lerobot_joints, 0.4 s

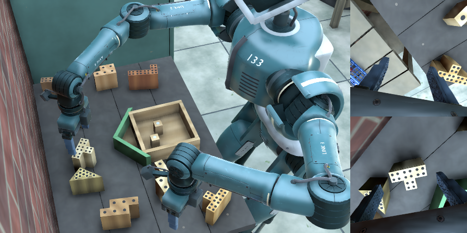R joints 94 6 -99 50 -82 86 75, 592 -49 118, 0 0 -100, -53 -85 0, 93. L joints 123 65 -123 117 -79 81 -2, 398 296 146, 1 -1 -100, -75 -66 0, 67. Torso joints 368. Base. Camera 613 875 1147, -22 -65 -73, -95 32 0
{"right_j1.pos": 94.1, "right_j2.pos": 5.8, "right_j3.pos": -98.5, "right_j4.pos": 49.9, "right_j5.pos": -81.9, "right_j6.pos": 86.3, "right_j7.pos": 75.3, "right_grip.pos": 84, "left_j1.pos": 122.9, "left_j2.pos": 64.6, "left_j3.pos": -123.0, "left_j4.pos": 116.5, "left_j5.pos": -79.0, "left_j6.pos": 81.1, "left_j7.pos": -1.9, "left_grip.pos": 61, "t1.pos": 367.7, "forward.pos": 0.0, "left.pos": 0.0, "turn_left.pos": 0.0}

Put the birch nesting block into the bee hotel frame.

{"right_j1.pos": 93.3, "right_j2.pos": 5.8, "right_j3.pos": -98.8, "right_j4.pos": 50.0, "right_j5.pos": -82.2, "right_j6.pos": 85.6, "right_j7.pos": 75.8, "right_grip.pos": 84, "left_j1.pos": 122.8, "left_j2.pos": 64.6, "left_j3.pos": -123.0, "left_j4.pos": 116.5, "left_j5.pos": -79.0, "left_j6.pos": 81.1, "left_j7.pos": -1.9, "left_grip.pos": 61, "t1.pos": 367.7, "forward.pos": -0.1, "left.pos": 0.0, "turn_left.pos": 0.0}
